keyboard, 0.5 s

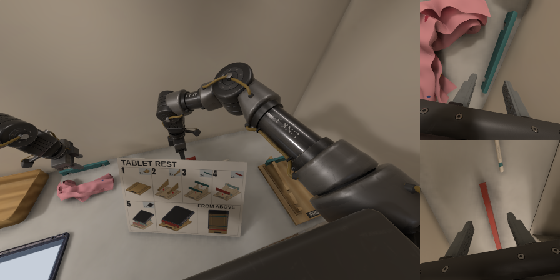R -138 534 440, 0 100 0, 29 0 -96, 61. L -596 524 381, -15 94 31, -40 -35 85, 47. Base. Camera 627, 0 71 71, 100 0 0

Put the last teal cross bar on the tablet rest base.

L> a67 f5 w4 i3 e6 j1 x3
